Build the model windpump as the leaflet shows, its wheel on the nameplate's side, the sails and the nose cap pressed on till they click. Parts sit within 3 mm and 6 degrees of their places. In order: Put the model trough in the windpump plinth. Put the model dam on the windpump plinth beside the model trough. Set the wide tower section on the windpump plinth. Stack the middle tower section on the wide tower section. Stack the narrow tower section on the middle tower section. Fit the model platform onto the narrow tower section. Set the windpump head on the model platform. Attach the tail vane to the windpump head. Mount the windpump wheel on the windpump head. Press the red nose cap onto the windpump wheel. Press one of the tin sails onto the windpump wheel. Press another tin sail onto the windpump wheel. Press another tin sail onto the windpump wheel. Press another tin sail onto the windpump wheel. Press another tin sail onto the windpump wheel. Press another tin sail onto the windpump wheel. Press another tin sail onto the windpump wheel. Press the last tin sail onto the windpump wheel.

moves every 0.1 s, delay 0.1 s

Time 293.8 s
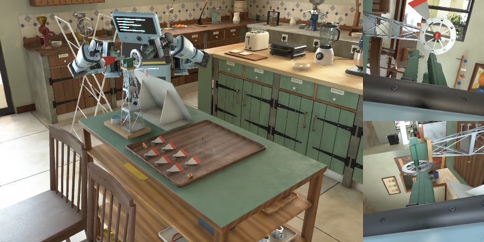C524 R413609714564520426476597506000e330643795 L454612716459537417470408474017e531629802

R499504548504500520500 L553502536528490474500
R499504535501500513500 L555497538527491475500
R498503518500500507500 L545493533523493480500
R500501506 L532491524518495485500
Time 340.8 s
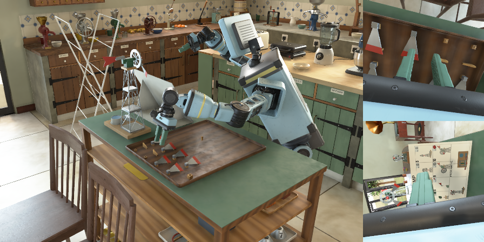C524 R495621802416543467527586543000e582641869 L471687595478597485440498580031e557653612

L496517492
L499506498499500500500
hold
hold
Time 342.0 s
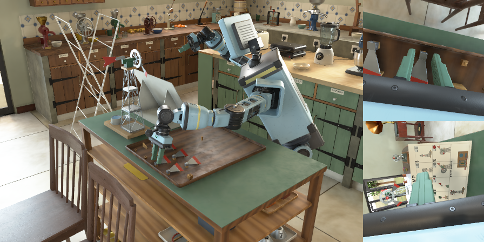C524 R495621802416543467527586543000e582641869 L468702589480597484439501579031e554657614

hold
hold
L500499500500500500469
hold
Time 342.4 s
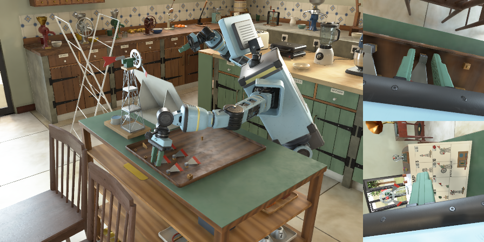C524 R495621802416543467527586543000e582641869 L468703589480597484439501579031e554657614

hold
hold
hold
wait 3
L500492500
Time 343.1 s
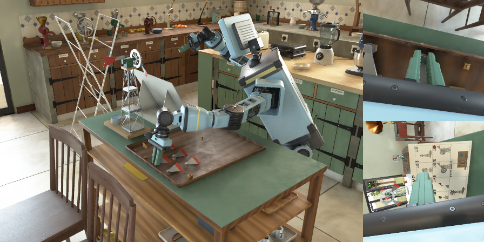C524 R495621802416543467527586543000e582641869 L468703589480597484439501579012e554657614

L500482500
L500471501
L502462504500500501500
L504454515503501504500
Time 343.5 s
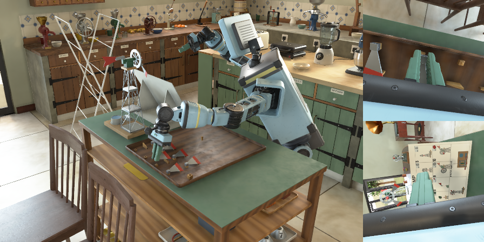C524 R495621802416543467527586543000e582641869 L468694589480597484439500579012e554653614

L507449526506501508500
L509449536507501510500
L509452543507502511500
L507456548507502511500
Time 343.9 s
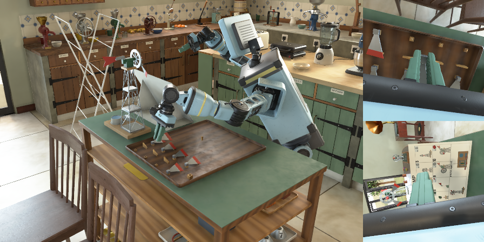C524 R495621802416543467527586543000e582641869 L470672602467594492441487580012e561650610

L507458550508502511500
L506460552508503511500e507493497
L505462553507503511500
L504463555507503511500
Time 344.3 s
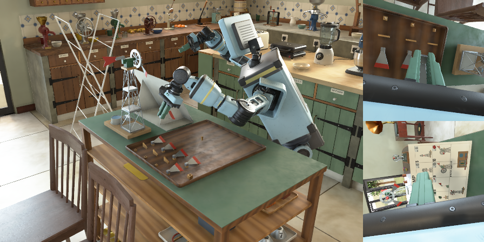C524 R495621802416543467527586543000e582641869 L473654623452588502448469579012e563648608

L503464556506502511500
L502465556506502511500
L502466556506503511500
L501466556506503511500e489487510
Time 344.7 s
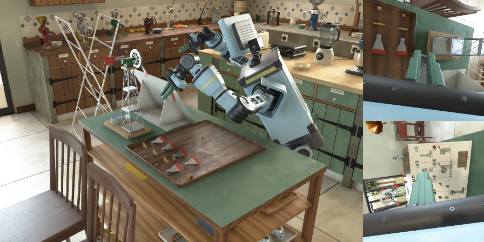C524 R495621802416543467527586543000e582641869 L474639647438578511457454578012e560645611

L500466556505503511500e486486513
L499466557505503511500e483487516
L498467557505503511500e481487519
L497466556505503511500e481486521
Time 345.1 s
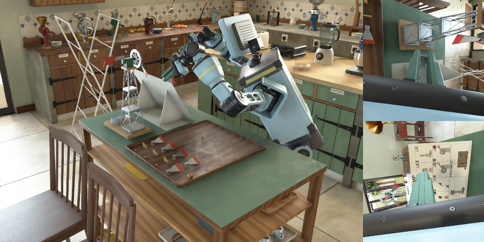C524 R495621802416543467527586543000e582641869 L474624671427566520468442575012e552638618

L497466556504503511500e480484525
L497466556504504511500e481482527
L497466556504504511500
L496465555504504511500
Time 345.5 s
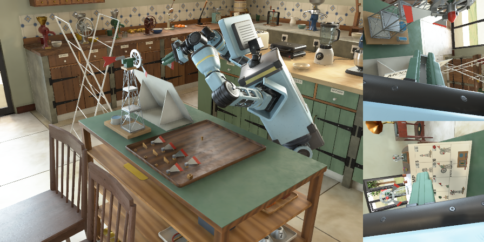C524 R495621802416543467527586543000e582641869 L473612693420554526480435573012e546633627

L495465555504504511500
L495464554504504511500
L495462554503504511500
L495461553503504511500e492479539
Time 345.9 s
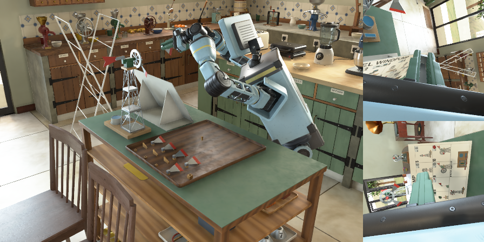C524 R495621802416543467527586543000e582641869 L471594719414537535497428570012e537623646

L495462550503504511500
L496468540503503509500
L497476529502502506500
L499486515
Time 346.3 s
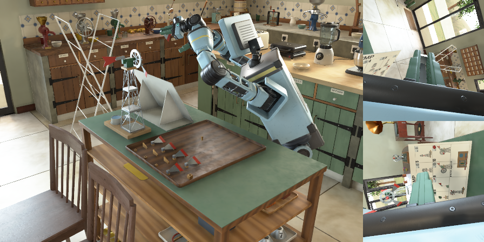C524 R495621802416543467527586543000e582641869 L469580739412524540510426567012e535616661

hold
hold
hold
hold
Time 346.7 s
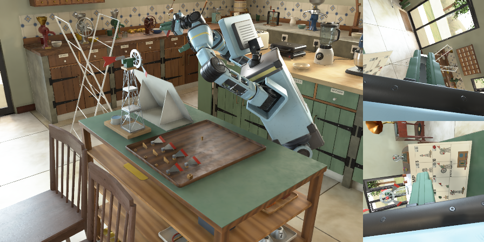C524 R495621802416543467527586543000e582641869 L469577741411522541512426566012e536615662

hold
B502499499
B506496496
B512491492
B519486487
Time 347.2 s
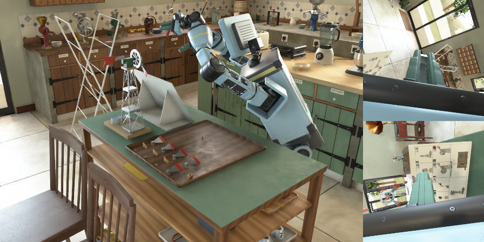C524 R495621803416543468527586543000e581641870 L468577742412522541512426566012e534615664

B525482482
B530478478
B536474475
B541471472
